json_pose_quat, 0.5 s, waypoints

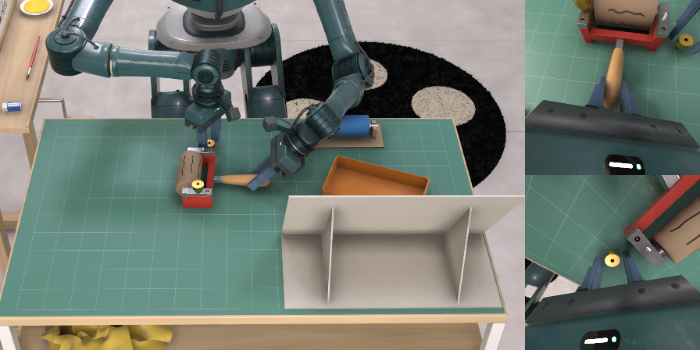R 411 -46 25, 0 -1 -100, 75 -66 1, 36. L 540 43 19, 4 -70 -72, -97 13 -18, 25. Base. Camera 1904 -114 1344, -72 9 -69, 11 99 2
{"right": {"position": [0.411, -0.046, 0.025], "rotation": [0.004, 0.912, 0.411, -0.001], "gripper": 0.036}, "left": {"position": [0.540, 0.043, 0.019], "rotation": [0.220, 0.583, -0.720, 0.305], "gripper": 0.025}, "base": [0.000, 0.000, 0.000]}

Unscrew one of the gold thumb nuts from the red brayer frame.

{"right": {"position": [0.412, -0.047, 0.062], "rotation": [0.003, 0.921, 0.389, -0.002]}, "left": {"position": [0.540, 0.043, 0.018], "rotation": [0.220, 0.582, -0.723, 0.301], "gripper": 0.000}}
